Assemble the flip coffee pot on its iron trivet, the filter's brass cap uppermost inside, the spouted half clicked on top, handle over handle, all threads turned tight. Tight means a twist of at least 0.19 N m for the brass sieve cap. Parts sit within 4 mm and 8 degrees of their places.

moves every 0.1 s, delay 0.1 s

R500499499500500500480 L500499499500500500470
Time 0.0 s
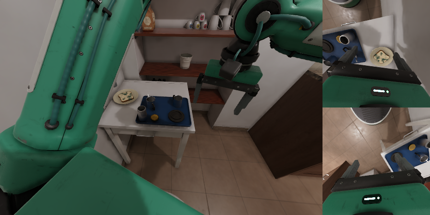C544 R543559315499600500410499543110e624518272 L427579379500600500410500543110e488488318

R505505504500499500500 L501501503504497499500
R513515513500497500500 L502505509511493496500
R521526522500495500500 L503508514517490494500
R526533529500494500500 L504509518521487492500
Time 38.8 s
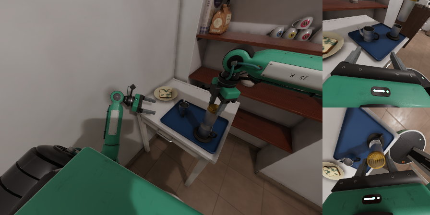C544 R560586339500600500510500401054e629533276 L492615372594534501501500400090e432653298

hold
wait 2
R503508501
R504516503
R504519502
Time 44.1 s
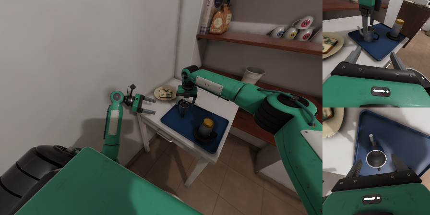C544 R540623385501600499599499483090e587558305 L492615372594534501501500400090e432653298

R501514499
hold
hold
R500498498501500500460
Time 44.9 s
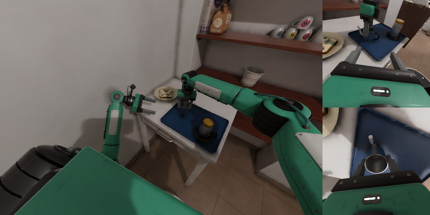C544 R540628385500600500599500484061e587562305 L492615372594534501501500400090e432653298

R501499498500500500490
R501499498500500500490
hold
R500499499
hold
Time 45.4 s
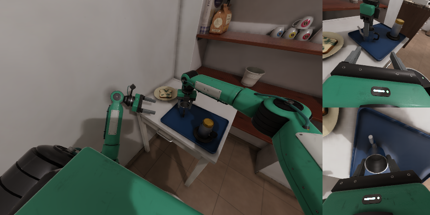C544 R540628385500600500599500484061e587562305 L492615372594534501501500400090e432653298

hold
R501486497502502502500
R502474496505506504500
R506469493510513510500
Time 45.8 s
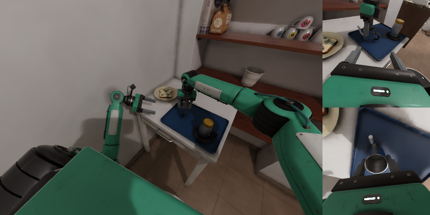C544 R540624384499600502598502481061e591559303 L492615372594534501501500400090e432653297

R507473489514519516500
R508475487515522520500
R507478487514522521500 L502498499500501500500
R507480487512522523500 L510493500503506499500
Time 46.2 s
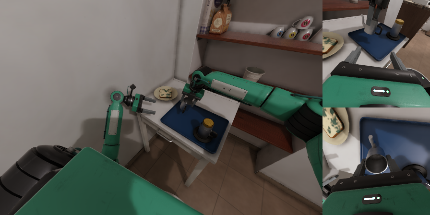C544 R543615381483596521589525461061e609558296 L492615372594534501501500400090e432653298

R508480488511521525500 L520487500507513497500
R509480488511519526500e540516466 L532479501511520494500e503485534
R508480487510518527500 L540475502513524491500e509480541
R507478486508517528500 L544472502514526488500e516476545
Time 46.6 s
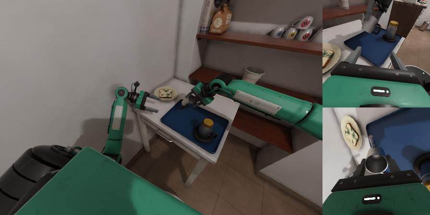C544 R546606377462580546559559445061e628563282 L500610372594530487484509402090e433649306

R508478486507515529500 L545470501515527486500e523474544
R509477486507513530500 L544470502514526485500e526471543
R509477486506512531500 L544470502513525483500e530468541
R509477486505510532500 L543470503513524481500e531465539
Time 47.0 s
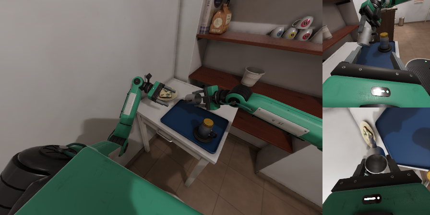C544 R550596371445550566509583445061e642576263 L521597374586517452449538422090e445635329

R509476486505508533500 L542471503512523480500e534462536
R510476485505506533500 L539473502509520481500e532462531
R509477485504505531500 L534477499507516483500e528465525
R507482488503503525500 L526484494505510488500e523478513
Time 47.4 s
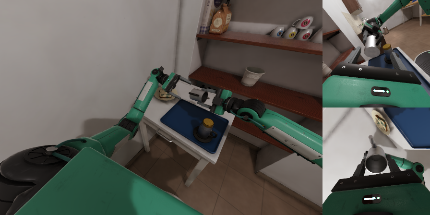C544 R554588366437521575469581451061e645587252 L536587375571505430442561446090e455623340

R504487491502501518500 L519491490503506493500e519490503
R502492495501500510500 L510496492501502497500e511498499
L503498496e504499500
hold
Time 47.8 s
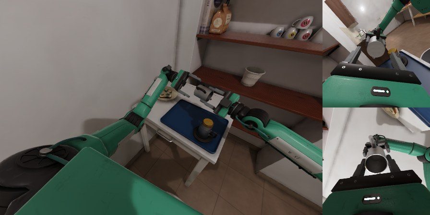C544 R557582362436501577446571454061e645595245 L545583373563500423445570455090e463617343

R497499499501500500500
R498499499
hold
hold
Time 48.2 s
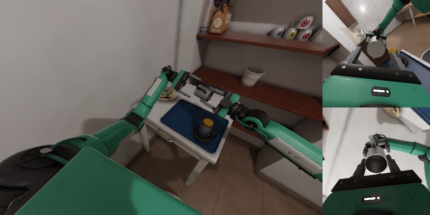C544 R557582362436500577445571455061e646595245 L545583373564500423445570455090e463618343

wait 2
R497498499
R496498499
L498499499
R498499498
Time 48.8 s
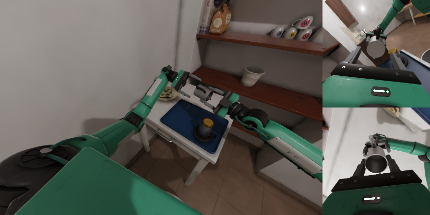C544 R556582363436500577445571455061e645596246 L545583373564500423445570455090e463618343

L499499499
hold
L503499495
L510500486
